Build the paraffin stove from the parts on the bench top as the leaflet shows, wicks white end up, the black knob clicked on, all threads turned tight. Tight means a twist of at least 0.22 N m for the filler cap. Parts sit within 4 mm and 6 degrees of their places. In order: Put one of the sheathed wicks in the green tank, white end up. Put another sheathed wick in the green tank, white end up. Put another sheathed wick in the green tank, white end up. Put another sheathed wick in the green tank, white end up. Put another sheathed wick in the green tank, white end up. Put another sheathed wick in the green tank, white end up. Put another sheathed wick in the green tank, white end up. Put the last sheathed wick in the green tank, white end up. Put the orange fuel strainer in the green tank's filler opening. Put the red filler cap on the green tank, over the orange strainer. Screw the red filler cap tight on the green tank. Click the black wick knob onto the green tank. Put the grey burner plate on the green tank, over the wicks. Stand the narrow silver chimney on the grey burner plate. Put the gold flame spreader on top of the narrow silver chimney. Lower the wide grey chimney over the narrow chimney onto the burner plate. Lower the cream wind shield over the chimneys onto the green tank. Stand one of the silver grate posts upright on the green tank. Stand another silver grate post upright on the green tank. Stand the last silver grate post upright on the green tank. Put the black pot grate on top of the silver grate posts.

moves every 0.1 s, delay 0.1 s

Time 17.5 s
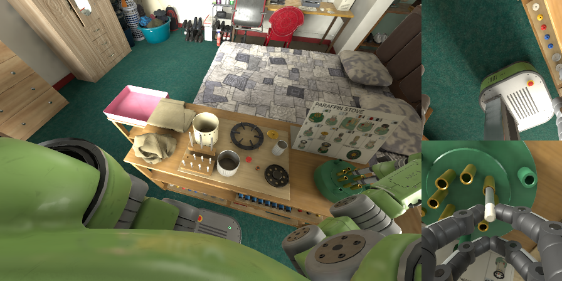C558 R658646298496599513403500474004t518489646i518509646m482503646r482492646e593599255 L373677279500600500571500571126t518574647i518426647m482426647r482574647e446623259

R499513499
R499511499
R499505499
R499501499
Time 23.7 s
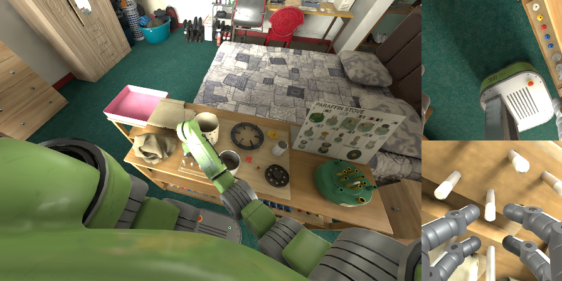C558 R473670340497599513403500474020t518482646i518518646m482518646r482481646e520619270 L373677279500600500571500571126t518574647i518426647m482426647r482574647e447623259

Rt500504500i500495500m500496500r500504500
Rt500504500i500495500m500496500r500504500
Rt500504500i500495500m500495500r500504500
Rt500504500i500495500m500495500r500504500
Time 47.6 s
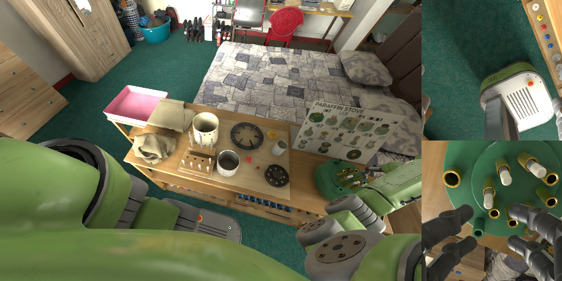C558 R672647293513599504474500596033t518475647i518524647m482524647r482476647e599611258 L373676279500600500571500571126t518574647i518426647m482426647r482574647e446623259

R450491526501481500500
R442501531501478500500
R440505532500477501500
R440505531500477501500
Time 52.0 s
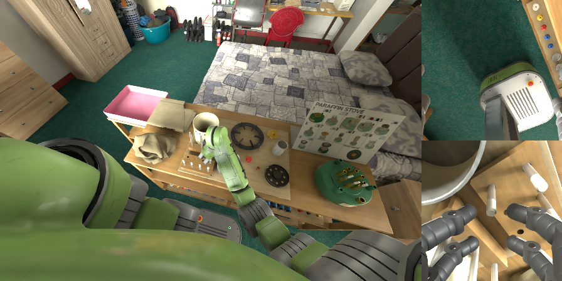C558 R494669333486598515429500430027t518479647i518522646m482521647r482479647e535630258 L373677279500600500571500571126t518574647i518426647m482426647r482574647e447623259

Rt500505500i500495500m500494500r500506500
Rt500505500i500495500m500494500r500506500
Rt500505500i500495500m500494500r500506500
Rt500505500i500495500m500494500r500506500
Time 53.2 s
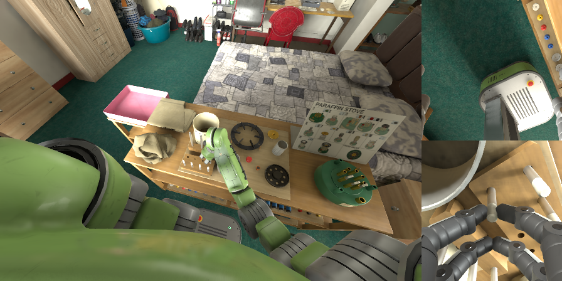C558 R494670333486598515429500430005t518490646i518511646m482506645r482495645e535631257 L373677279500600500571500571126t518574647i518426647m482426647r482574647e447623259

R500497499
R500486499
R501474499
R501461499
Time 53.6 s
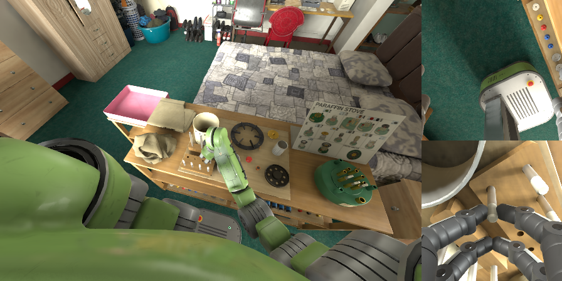C558 R494668333486598515429500430005t518491646i518511646m482506645r482495645e535630258 L373677279500600500571500571126t518574647i518426647m482426647r482574647e447623259

R501453499
R501448500
R502448499
R508449499
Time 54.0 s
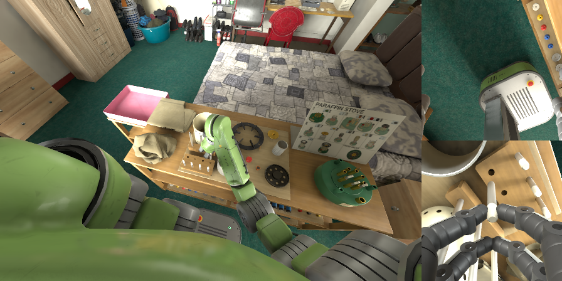C558 R494649333485598515429500430005t518491646i518511646m482506645r482495645e533624262 L373677279500600500571500571126t518574647i518426647m482426647r482574647e447623259

R518453500
R535461500499502500500
R550472500500505500500
R562486500500506500500
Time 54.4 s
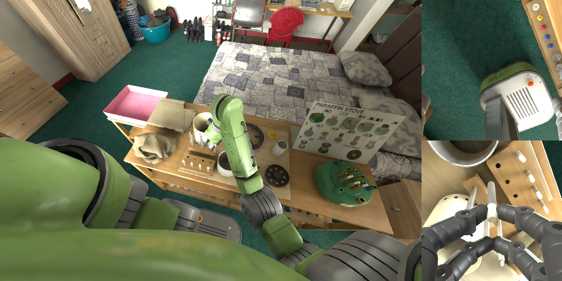C558 R502630333485598515428500430005t518491646i518511646m482506645r482495645e535610263 L373677279500600500571500571126t518574647i518426647m482426647r482574647e447623259

R569497500500507500500e524487484 Le500501500
R571503500499507499500
R571505500500506499500
R572506499500506499500
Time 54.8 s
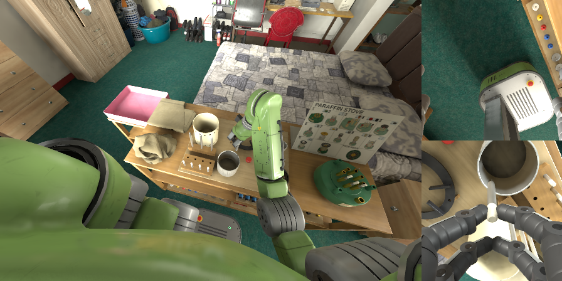C558 R529628334486598516422499437005t518491646i518511646m482506645r482495645e545605258 L373677280500600500571500571126t518574647i518426647m482426647r482574647e446624259

R571505498500506499500
R571505495500506499500
R571504493500505499500
R571504490500505499500
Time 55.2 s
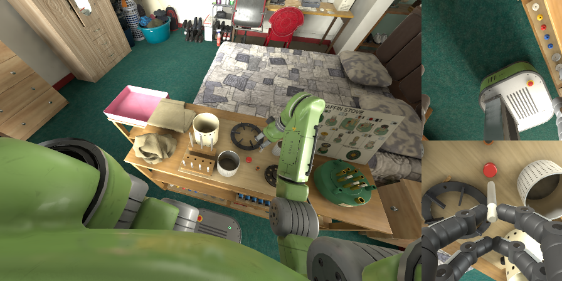C558 R559630333487598518417499444005t518491646i518511646m482506645r482495645e553605256 L373678279500600500571500571126t518574647i518426647m482426647r482574647e447624259

R571504489500505499500
R571505488500506499500
R570505487500507499500
R570505486500508498500
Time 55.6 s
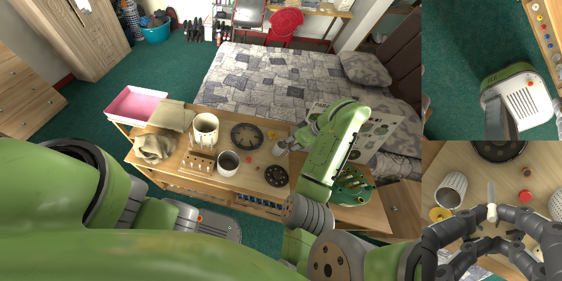C558 R585631330488598518414499450005t518491646i518511646m482506645r482495645e562603257 L373677279500600500571500571126t518574647i518426647m482426647r482574647e446624259

R570504485500508498500
R570504484500508499500
R570504483500508499500
R569504482500508499500
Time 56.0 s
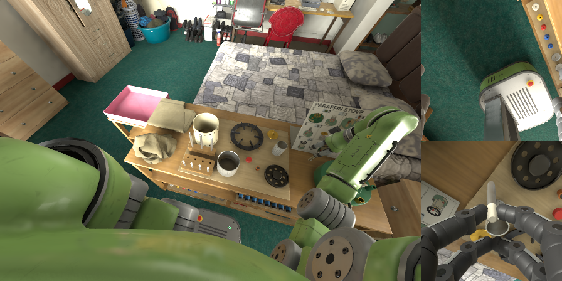C558 R618634323491598519408499461005t518491646i518511646m482506645r482495645e575602260 L373677279500600500571500571126t518574647i518426647m482426647r482574647e446624259

R568504482500507499500
R562503483501506498500
R554502484501506498500
R540502488
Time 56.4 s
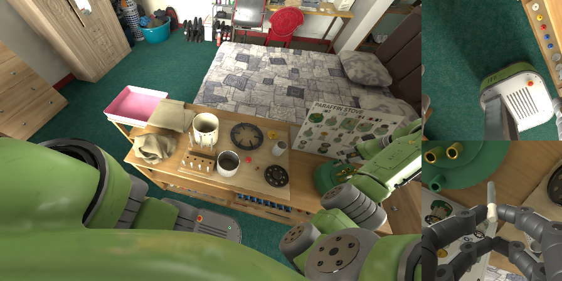C558 R646636316492598520405498470005t518491646i518511646m482506645r482495645e591598262 L373677279500600500571500571126t518574647i518426647m482426647r482574647e446624259

R526501492500503498500
R512500496
hold
hold
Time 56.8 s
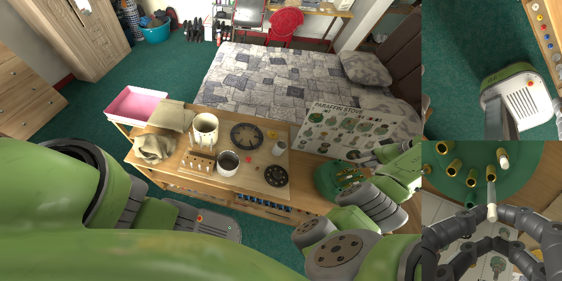C558 R658637313494598520403499474005t518491646i518511646m482506645r482495645e598596262 L373677279500600500571500571126t518574647i518426647m482426647r482574647e446624259

R499499499
hold
hold
R499499499
hold
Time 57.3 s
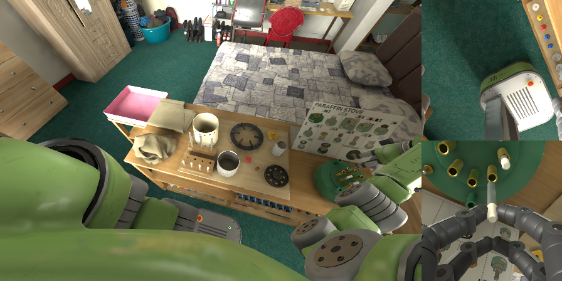C558 R658637313495598520403500474005t518491646i518511646m482506645r482495645e598596262 L373677279500600500571500571126t518574647i518426647m482426647r482574647e446624259

hold
R498505499
R498511499
R498513499
R499511499
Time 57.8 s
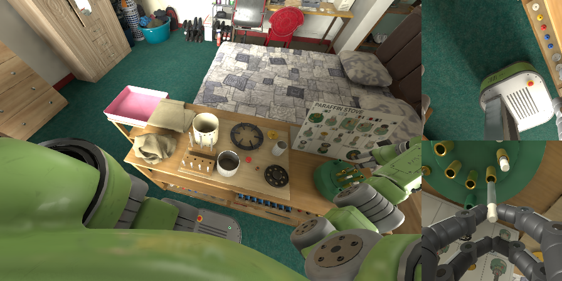C558 R658638312495598520403500474005t518491646i518511646m482506645r482495645e598598262 L373677279500600500571500571126t518574647i518426647m482426647r482574647e446624259

R499510499499500500500
R499508499
R499505499
hold
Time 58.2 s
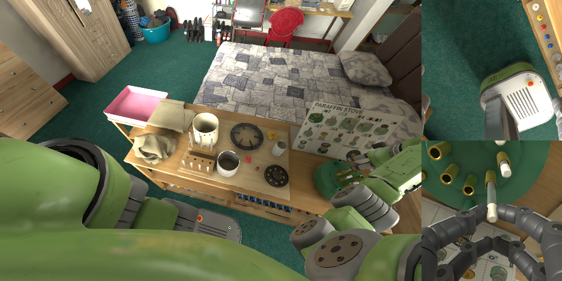C558 R658644312495598519403500474005t518491646i518511646m482506645r482495645e597600262 L373677279500600500571500571126t518574647i518426647m482426647r482574647e446624259

hold
hold
R499505499
R499511499
R499514499
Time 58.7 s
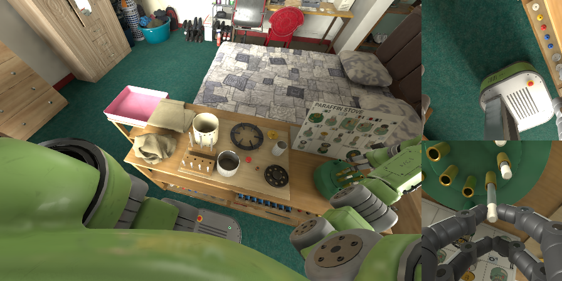C558 R658645312495598519403500474005t518491646i518511646m482506645r482495645e597601261 L373677279500600500571500571126t518574647i518426647m482426647r482574647e446624259

R500514500
R499513500
R499510499
R499505499501500500500
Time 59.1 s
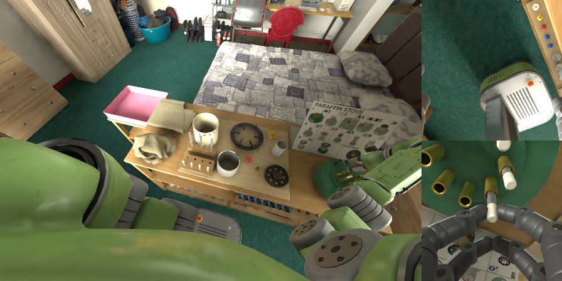C558 R658651312494598519403499474005t518491646i518511646m482506645r482495645e597603261 L373677279500600500571500571126t518574647i518426647m482426647r482574647e446624259

hold
hold
R499499499
Rt500508497i500487495m500489495r500511495
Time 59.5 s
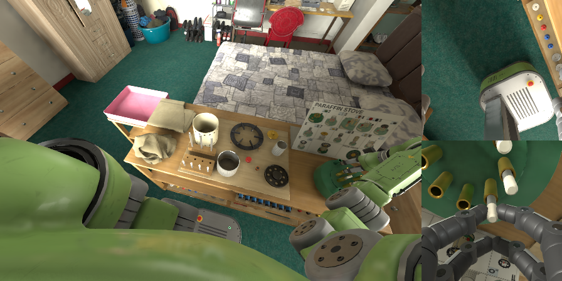C558 R658653312494598520403500474005t518491646i518511646m482506645r482495645e596604261 L373677279500600500571500571126t518574647i518426647m482426647r482574647e446624259

Rt500503499i500496499m500496499r500504499
R499498499t500499500i500501500m500501500r500499500
Rt500499500i500501500m500501500r500499500
Rt500498499i500502499m500502499r500498499
Rt500498500i500502500m500502500r500498500
Rt500494500i500506500m500507500r500493500
Rt500494500i500506500m500509501r500490501
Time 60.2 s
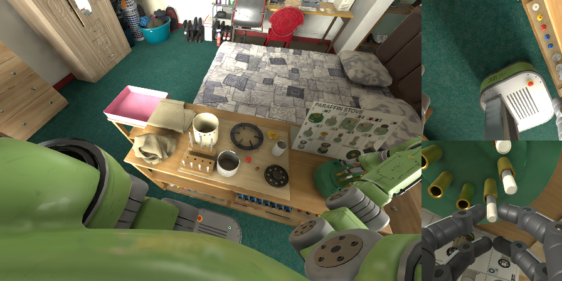C558 R658653312494598520403500474010t518488646i518514646m482508645r482492645e596604261 L373677279500600500571500571126t518574647i518426647m482426647r482574647e446624259

Rt500495500i500504500m500508501r500491501
Rm500506501r500494501
R499494499t500496500i500503500m500506500r500494500
R499482499t500492500i500508500m500510500r500490500
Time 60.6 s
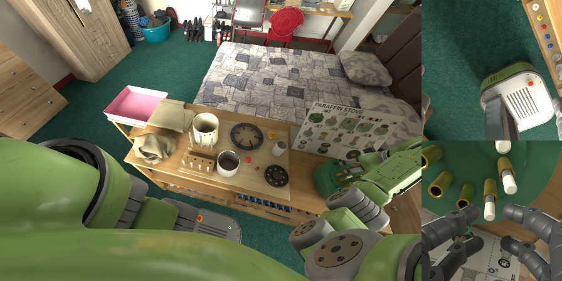C558 R658653312494598520403500474021t518481646i518519646m482517646r482483646e596604261 L373677279500600500571500571126t518574647i518426647m482426647r482574647e446624259

R491472501
R476469505
R458477509499500500500
R442491512
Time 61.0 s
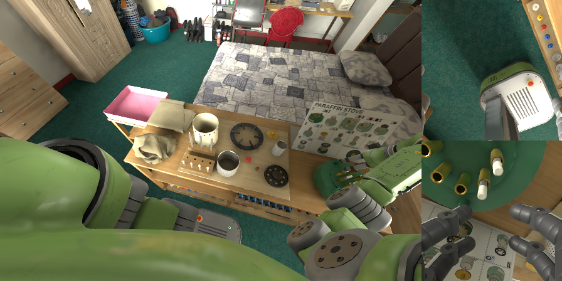C558 R653643313495598520403500474036t518474646i518526646m482526646r482474647e594602261 L373677279500600500571500571126t518574647i518426647m482426647r482574647e446624259

R433503514
R431507515
R431508515499499501500
R432508514
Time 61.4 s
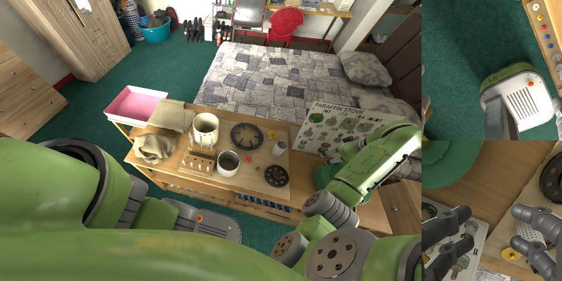C558 R628642319496598519403501475037t518473646i518527646m482527646r482473647e578608259 L373677279500600500571500571126t518574647i518426647m482426647r482574647e447624259

R432509513499500501500
R431508513
R431508511
R430508509
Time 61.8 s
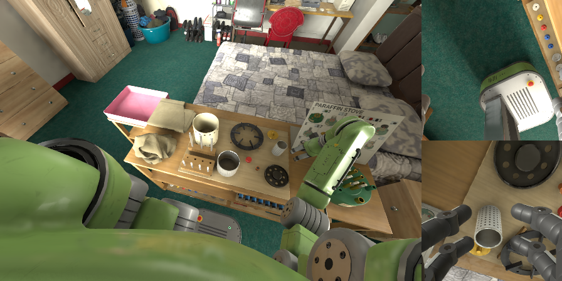C558 R599645325496598518403501475037t518473646i518527646m482527646r482473647e563615255 L373677279500600500571500571126t518574647i518426647m482426647r482574647e446624259

R430509508499499501500
R431508507
R430509506
R430508504
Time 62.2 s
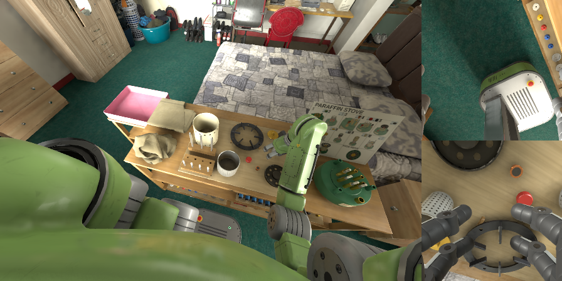C558 R574648329496598517403501474037t518473646i518527646m482527646r482473647e553619252 L373677280500600500571500571126t518574647i518426647m482426647r482574647e447624259

R430508503499500501500
R431508503
R430508502
R430508501
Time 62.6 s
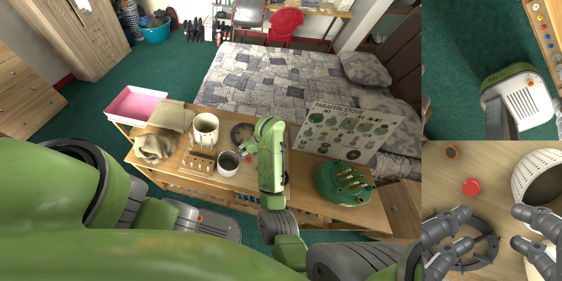C558 R544652331497599516403501475037t518473646i518527646m482527646r482473647e547623252 L373677280500600500571500571126t518574647i518426647m482426647r482574647e447624259

R431508501499500501500
R430507500
R430507499
R430507499
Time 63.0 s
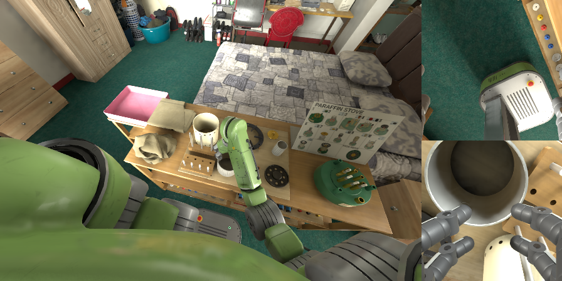C558 R511656332497599515403501475037t518473646i518527646m482527646r482473647e538624257 L373677279500600500571500571126t518574647i518426647m482426647r482574647e447624259

R430508499
R431507498499499502500
R434507497
R440506497500500501500
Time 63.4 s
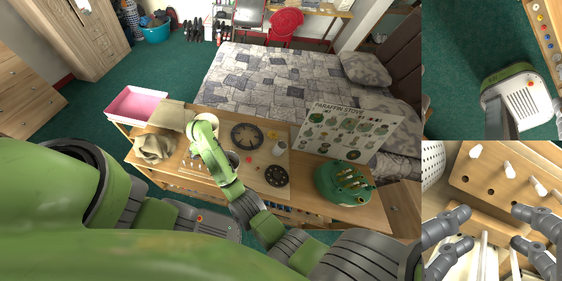C558 R485659332497599514403501475037t518473646i518527646m482527646r482473647e525623264 L373678279500600500571500571126t518574647i518426647m482426647r482574647e447624259

R451505497
R466503498
R480501498
R491500498
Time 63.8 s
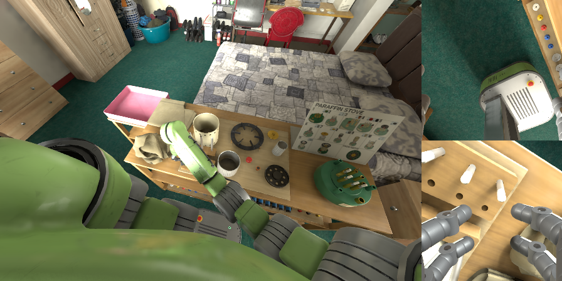C558 R462661332498599513403501475037t518473646i518527646m482527646r482473647e514618269 L373678279500600500571500571126t518574647i518426647m482426647r482574647e447624259

hold
hold
hold
hold
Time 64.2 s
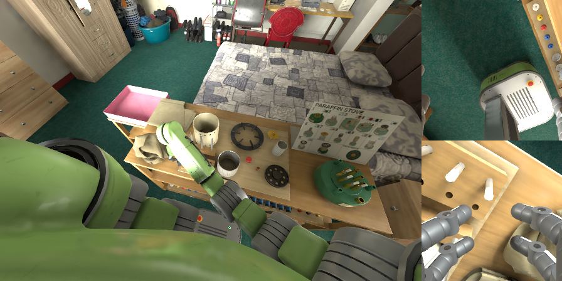C558 R458662332497599514403500475037t518473646i518527646m482527646r482473647e512618269 L373677279500600500571500571126t518574647i518426647m482426647r482574647e447624259

R502510498t500501500i500498500m500498500r500502500
R503519498t500504500i500496500m500496500r500505500
R503522498m500496500
R502518499t500504500i500496500m500496500r500505500
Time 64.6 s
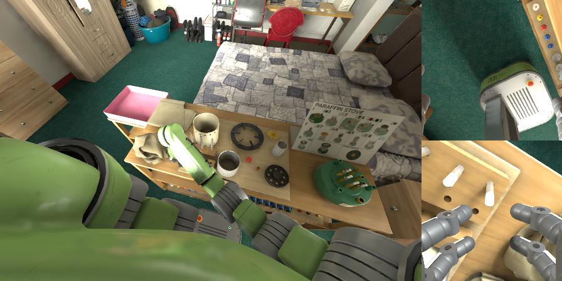C558 R459666331497599514403500474035t518475646i518525646m482526646r482475647e513620268 L373678279500600500571500571126t518574647i518426647m482426647r482574647e447624259

R501511498t500504500i500496500m500496500r500505500
Rt500504500i500496500m500496500r500505500
Rt500504500i500496500m500496500r500505500
Rt500504500i500496500m500496500r500505500
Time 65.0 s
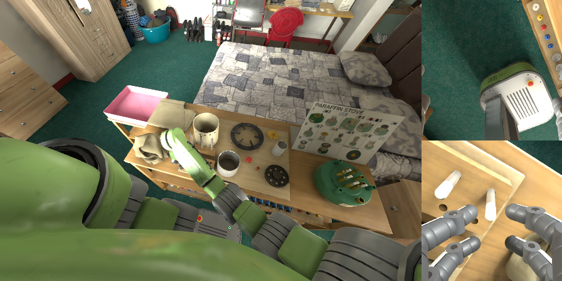C558 R459671331497599514403500474024t518480646i518521646m482521646r482481647e514621267 L373678279500600500571500571126t518574647i518426647m482426647r482574647e447624259

Rt500504500i500496500m500496500r500505500
Rt500504500i500496500m500496500r500505500
Rt500504500i500496500m500496500r500505500
Rt500504500i500496500m500496500r500505500
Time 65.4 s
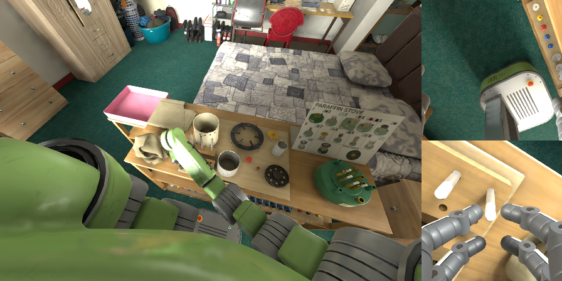C558 R459671331496599514403500474016t518484646i518517646m482517646r482486647e514621267 L373678279500600500571500571126t518574647i518426647m482426647r482574647e447624259

Rt500504500i500496500m500496500r500505500
Rt500504500i500496500m500496500r500505500
Rt500499500i500501500m500496500r500505500
Ri500501500m500496500r500504500
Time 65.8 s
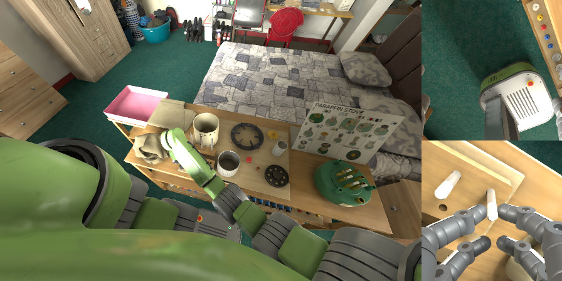C558 R459671331496599514403500474008t518489647i518513647m482512646r482492647e514621267 L373678279500600500571500571126t518574647i518426647m482426647r482574647e447624259

Rm500496500
Rm500495500
Ri500499500m500497500
Rt500504498i500493497m500494497r500508496
Rt500502500i500498500m500497499r500502499
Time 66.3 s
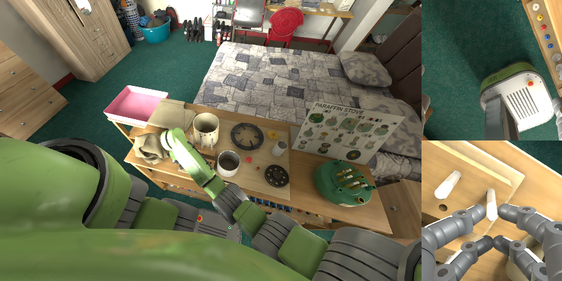C558 R459671331496599514403500474010t518488646i518514647m482508647r482494647e514621267 L373678279500600500571500571126t518574647i518426647m482426647r482574647e447624259

Rt500500501i500500501m500498499
Rt500503499i500494498m500492497r500508497
R502499499t500508496i500487494m500486493r500514493
Rt500511495i500484492m500482491r500518491
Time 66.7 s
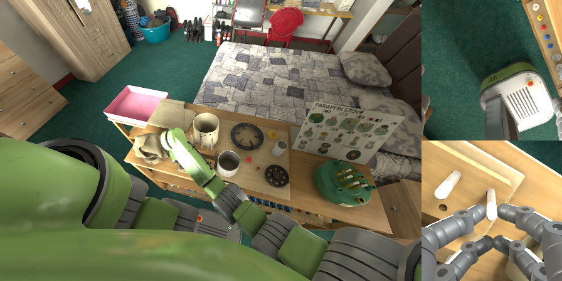C558 R459671331496599514403500474009t518488647i518513647m482508647r482494647e514621267 L373678279500600500571500571126t518574647i518426647m482426647r482574647e447624259

hold
Ri500486494
Rt500506498i500491497m500488495r500513494
R500493499t500503499i500495499m500492497r500508497
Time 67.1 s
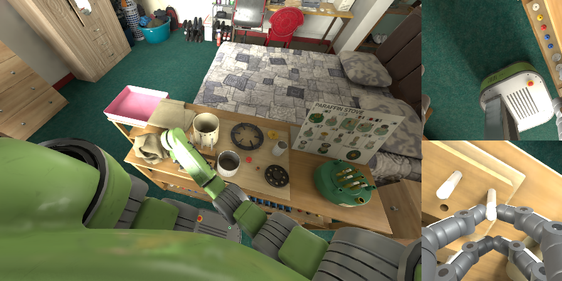C558 R459671331496599514403500474005t518490646i518510646m482506646r482496647e514621267 L373678279500600500571500571126t518574647i518426647m482426647r482574647e447624259

R500481499
R501468499r500509496
R503458499t500504498i500493497m500490496
R512455500t500505497i500491496m500489495r500511494
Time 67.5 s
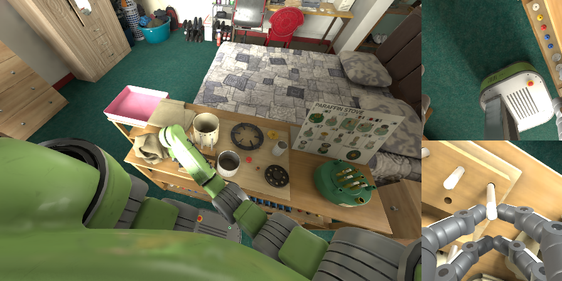C558 R459664331496599514403500474006t518489646i518511646m482507647r482495647e514619268 L373678279500600500571500571126t518574647i518426647m482426647r482574647e447624259

R526458501499502500500t500507497i500490495m500487494r500513493
R543468501499503500500t500508497i500489495m500486493r500515493
R558478502499504499500t500509496i500488494m500484492r500516492
R567485502499504499500t500510496i500486494m500482492r500517491
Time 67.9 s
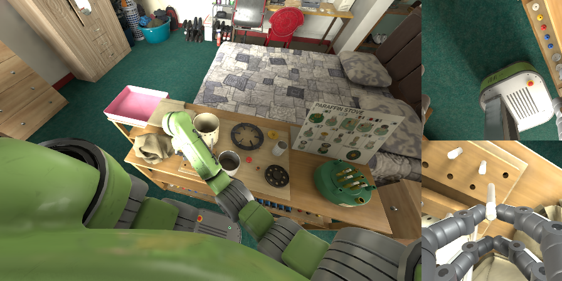C558 R467648332496599514403499476005t518489646i518510646m482507647r482496647e518616268 L373678279500600500571500571126t518574647i518426647m482426647r482574647e448624259

R569487503500505499500
R569488503500505499500
R568487502499505499500m500483491
R569487502499505498500
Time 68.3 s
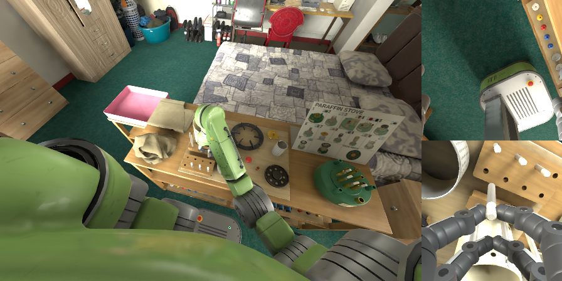C558 R497641333496599515401499483004t518490646i518510646m482506647r482496647e531615264 L373677279500600500571500571126t518574647i518426647m482426647r482574647e447624259

R569488502499504498500
R569488502499504499500
R570489500500505499500
R570489498500505499500
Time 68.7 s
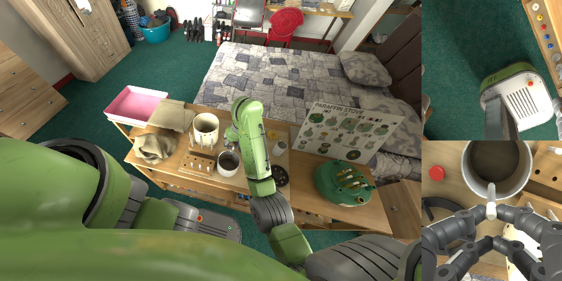C558 R523636334497599514401499488004t518490646i518510646m482506647r482496647e542611260 L373678279500600500571500571126t518574647i518426647m482426647r482574647e447624259

R569490497500505499500
R569490495500505499500
R570491494499505499500
R570491492499505499500e518482498 Le500501500
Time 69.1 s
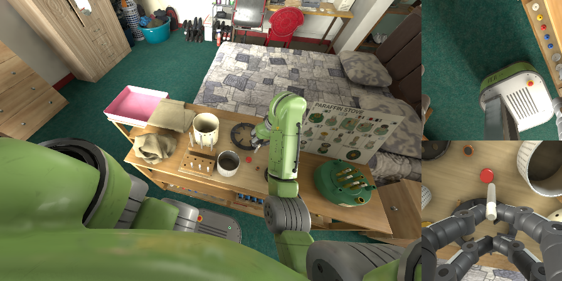C558 R555631334498599514400499496004t518490646i518510646m482506646r482496647e550607258 L373678279500600500571500571126t518574647i518426647m482426647r482574647e447624259

R569492491500505499500e519486501
R569493489500505498500e521491502 Le500501500
R568495487500505498500
R569494485500505499500
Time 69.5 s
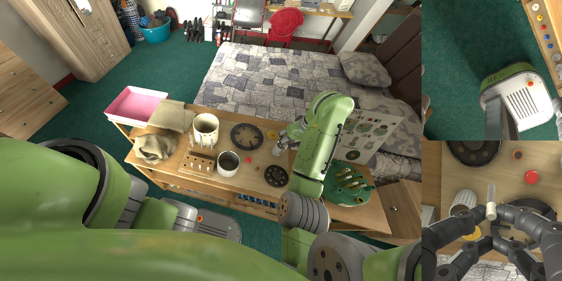C558 R584629331499599514400499503004t518490646i518510646m482506646r482496647e559602259 L373678280500600500571500571126t518574647i518426647m482426647r482574647e446625259

R568495483500505499500
R568496482500505499500
R568497480500505499500
R567497478500505499500
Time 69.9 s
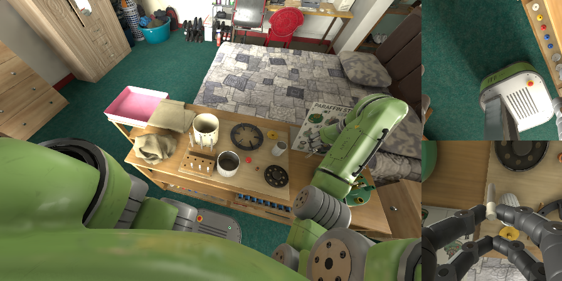C558 R612627324500599514401499510004t518490646i518510646m482506646r482496647e570598261 L373678279500600500571500571126t518574647i518426647m482426647r482574647e446625259

R567498477500505499500
R566500477500506499500
R566502476500507498500
R565505475500508498500
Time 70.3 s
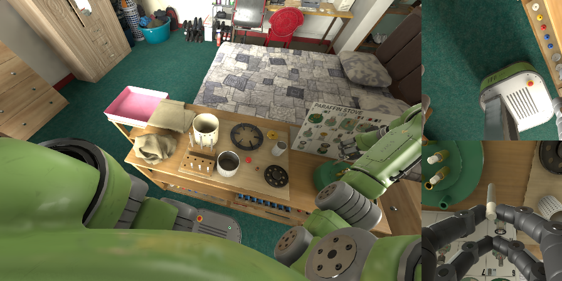C558 R640627315501599513402498518004t518490646i518510646m482506646r482496647e585595262 L373678279500600500571500571126t518574647i518426647m482426647r482574647e446625259

R563508474501510498500
R558512473501513499500
R549517474500516499500
R535519479500516498500
